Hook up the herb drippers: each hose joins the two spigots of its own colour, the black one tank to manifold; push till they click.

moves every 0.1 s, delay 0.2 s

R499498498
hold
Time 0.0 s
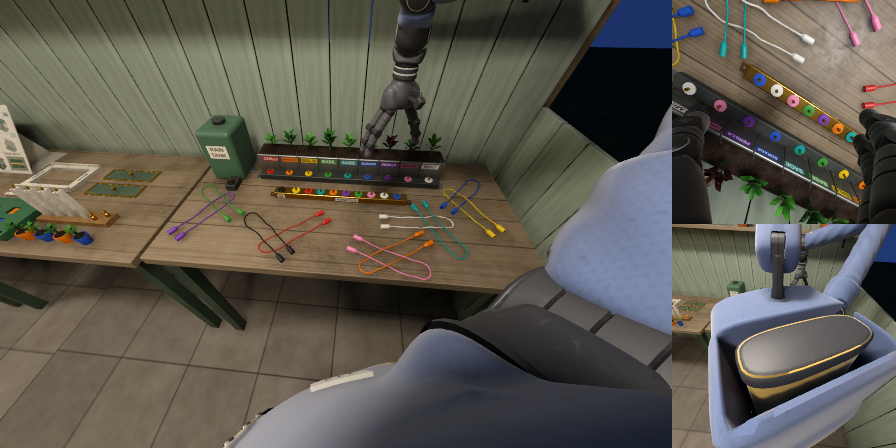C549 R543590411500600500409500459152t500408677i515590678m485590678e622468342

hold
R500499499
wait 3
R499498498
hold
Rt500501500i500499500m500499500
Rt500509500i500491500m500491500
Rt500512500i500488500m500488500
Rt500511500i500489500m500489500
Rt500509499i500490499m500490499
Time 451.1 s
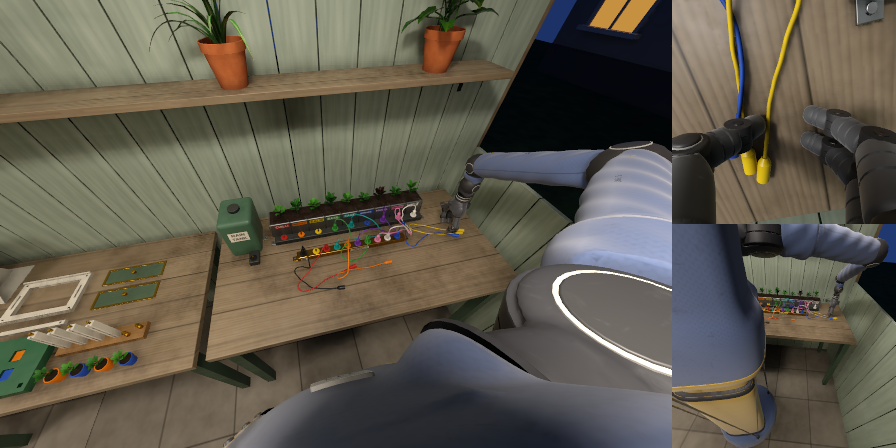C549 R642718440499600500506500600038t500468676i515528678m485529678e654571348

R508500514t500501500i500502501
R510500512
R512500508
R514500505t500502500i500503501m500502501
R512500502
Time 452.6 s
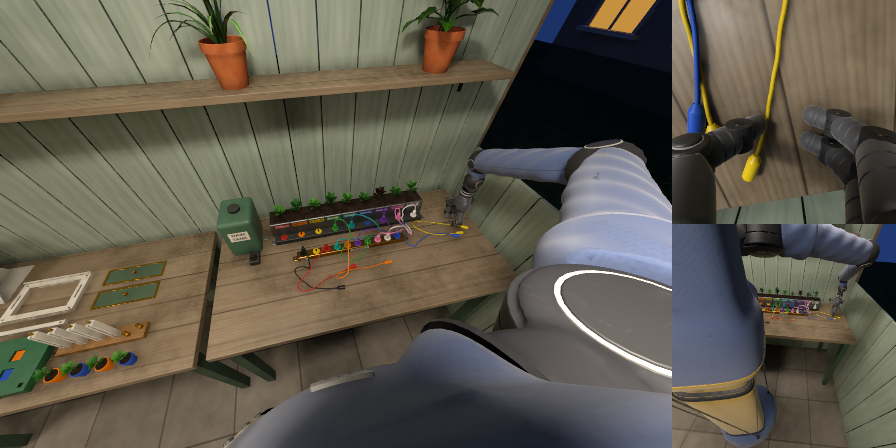C549 R650718449500600500506500600037t500470676i515529678m485529678e648574354

Rm500504502
Ri500505502
R500500498t500502499i500501500m500500501
R500497498t500506498i500496499m500495499
R500493498t500501500i500499500m500498500
R500488498i500499500m500499499
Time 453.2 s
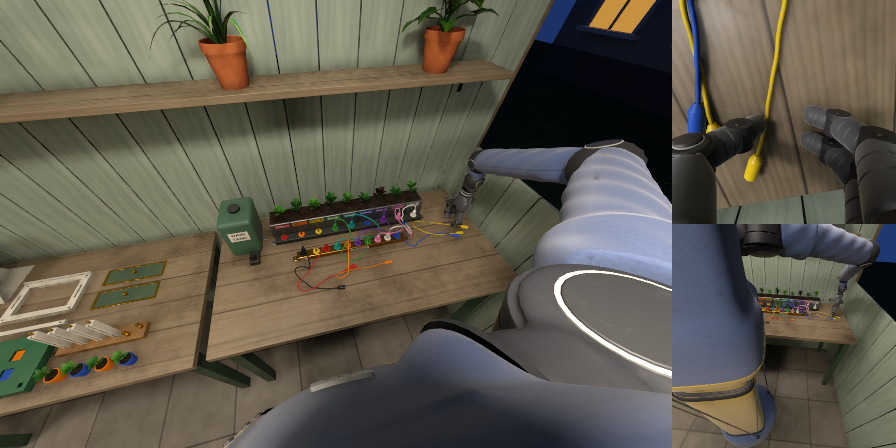C549 R650718449500600500506500600037t500470677i515530678m485530679e649574353

R501485496500501499500m500501500
R505486493499503497500t500499500
R510489490498504495500
R513492487498506493500
R516493486498507492500
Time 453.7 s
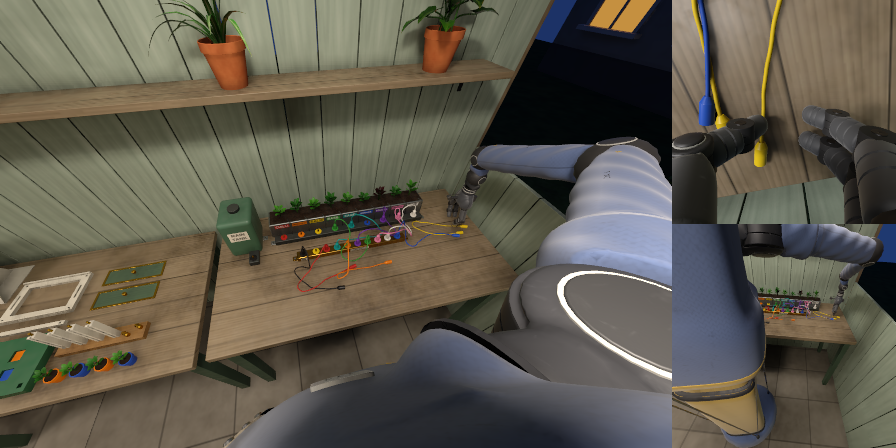C549 R652713447503600499509500600035t500471677i515528678m485528678e651571351

R515493487498506493500
R512494488498504494500
R508495491
R504496495500501499500
hold
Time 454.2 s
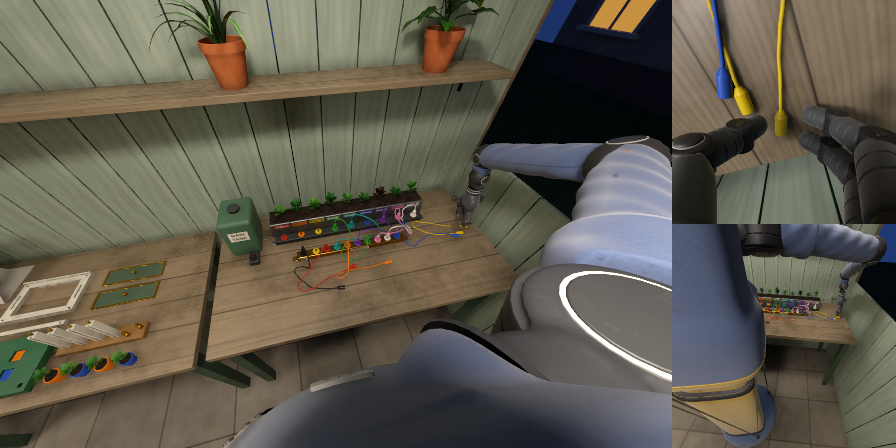C549 R660711440515599495518502598035t500471677i515528678m485528678e653570349

hold
R500501498500499500500t500501500i500498500m500499500
R502504498501498501500t500503499i500497499m500497499e495504506
R503508498502497502500t500501500i500499500m500499500e497504502
R504509498502495503500e498506500
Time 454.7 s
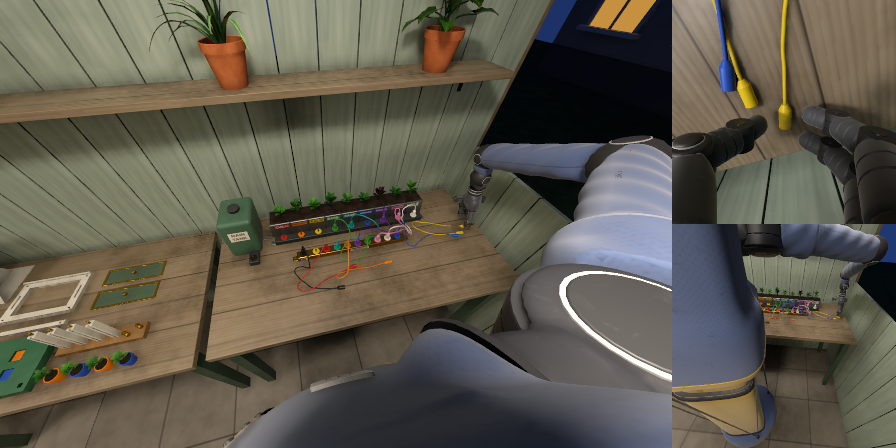C549 R661711440515599495518502598034t500471677i515527678m485528678e653569349

R503510497501496503500e495507503
R501509498501498502500e494509504
R499507498e493509506
R499505498
hold
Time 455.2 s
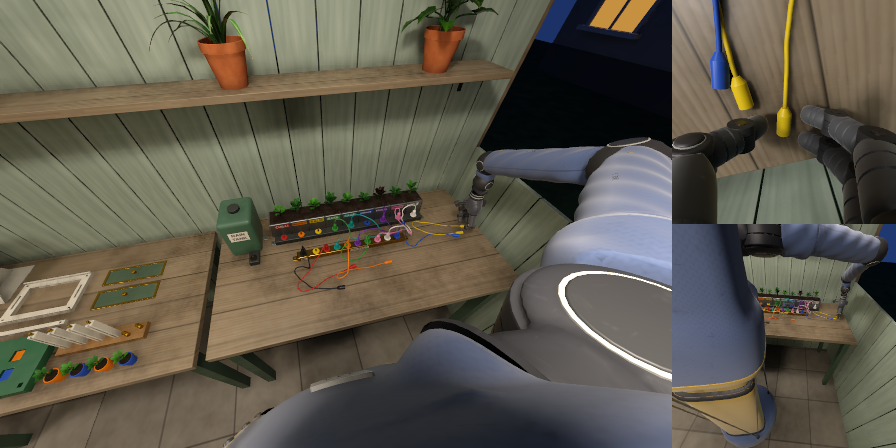C549 R663717440510599498512500599033t500472677i515527678m485527678e653571348

hold
hold
Rt500505500i500496500m500495500
hold
Rt500505500m500495500
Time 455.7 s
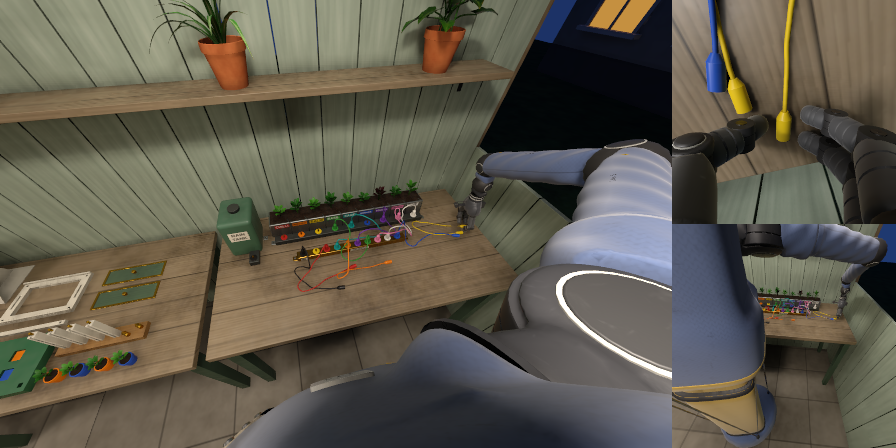C549 R663718440510599499512500599032t500472677i515526678m485527678e654571348

Rt500505500i500496500m500495500
Rt500505500i500496501m500495500
Rt500505500m500495500
Rt500505500i500496500m500495500
Rt500505500i500495500m500495500
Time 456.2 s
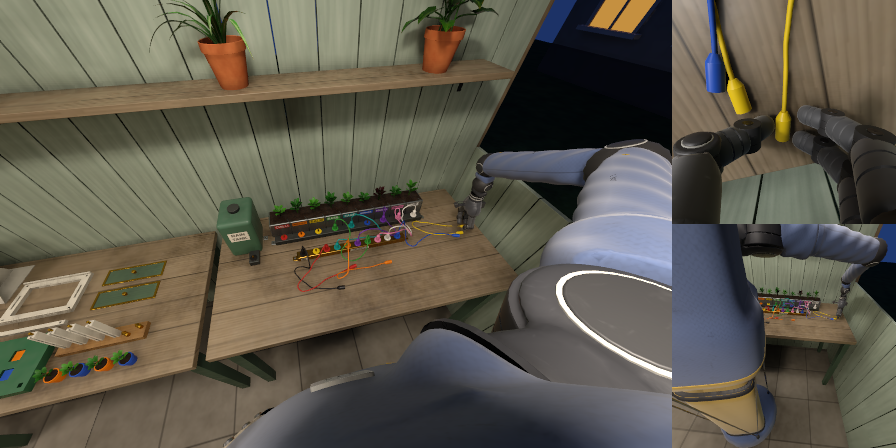C549 R663718440510599499512500599018t500480677i515523678m485519678e654571348

Rt500505500i500494500m500495500
Rt500499500m500500499
Ri500495500
Ri500495500
Ri500495500
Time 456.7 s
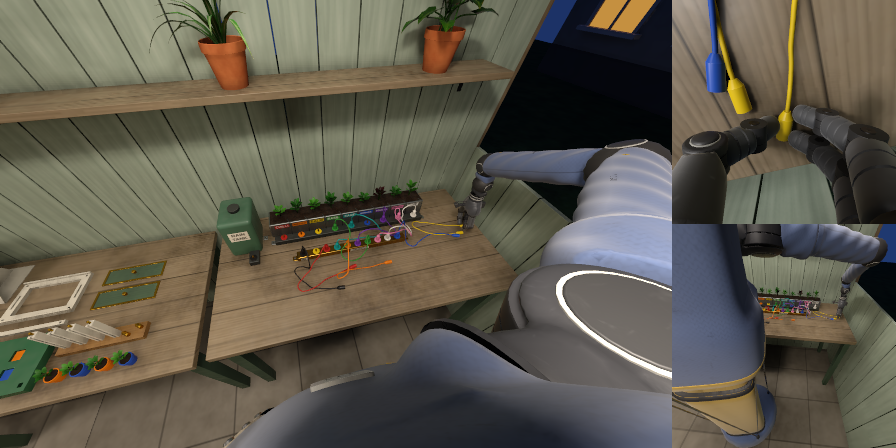C549 R663718440510599499512500599011t500483677i515517678m485516678e654571348

Ri500495500m500501501
Rt500502499i500499499m500501500
Rt500512496i500492497m500493498
Rt500522490i500485493m500484494
Rt500528486i500479491m500479491
